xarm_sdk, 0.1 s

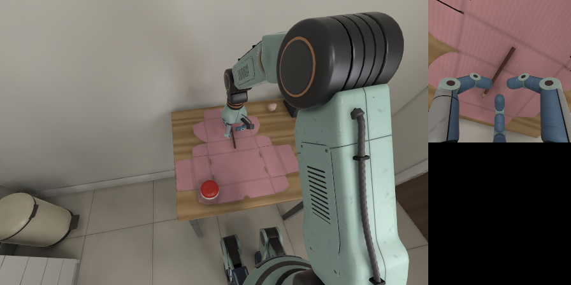R 503 43 30, -1 0 -100, 9 100 0, 29, tips 0 -23 133, 19 11 133, -19 11 133. Base. Head -10 56. Camera 53 198 635, 55 -10 -83, -17 -98 0
arm.set_servo_cartesian([503.0, 42.8, 29.8, 179.9, -0.4, 174.9])
arm.set_gripper_position(173)
arm.move_thumb(0.0, -22.7, 132.7)
arm.move_index(19.4, 11.0, 132.7)
arm.move_middle(-19.4, 11.2, 132.7)
base.move(0.0, 0.0, 0.0)
head.move(-10.1, 55.9)

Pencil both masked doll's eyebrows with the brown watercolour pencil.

arm.set_servo_cartesian([488.8, 43.2, 5.9, 179.9, -0.5, 174.9])
arm.set_gripper_position(174)
arm.move_thumb(0.0, -22.2, 132.5)
arm.move_index(19.1, 11.4, 132.7)
arm.move_middle(-20.0, 10.9, 132.3)
base.move(-0.1, 0.2, 0.0)
